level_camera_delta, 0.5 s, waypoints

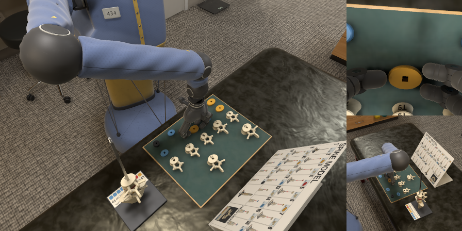R 69 868 585, 0 100 0, 74 0 67, 45, tips 0 -35 159, 15 33 160, -15 33 160. Base. Camera 1551, -2 79 61, 100 3 0

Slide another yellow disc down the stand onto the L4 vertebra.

R500500500500500500488t500506498i500494499m500494499 B500500500
